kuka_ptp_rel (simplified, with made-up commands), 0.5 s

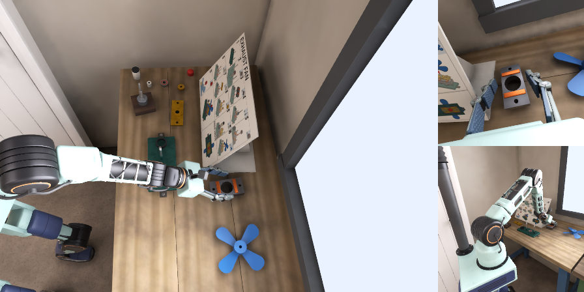R joints -17 55 13 95 27 -25 150, 706 299 55, 75 25 -61, 31 -95 0, 73. Torso joints 356. Base. Camera 657 -104 1058, 1 48 -88, 99 13 8

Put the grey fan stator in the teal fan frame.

PTP_REL {A1 2.00, A2 3.16, A3 2.80, A4 -1.44, A5 0.00, A6 -1.92, A7 -2.57}
